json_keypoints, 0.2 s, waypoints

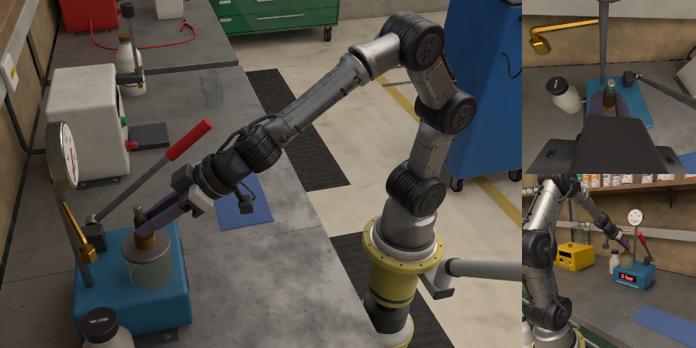R 534 42 225, 77 -17 -62, -21 -98 0, 21. Camera 489 659 781, -19 -77 -61, -97 24 0
{"arm": {"points": [441.3, 62.3, 299.5, 537.8, 62.4, 225.3, 529.4, 22.5, 225.5]}}

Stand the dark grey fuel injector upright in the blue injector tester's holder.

{"arm": {"points": [440.4, 62.6, 299.4, 538.8, 71.5, 225.2, 526.6, 13.9, 225.5]}}
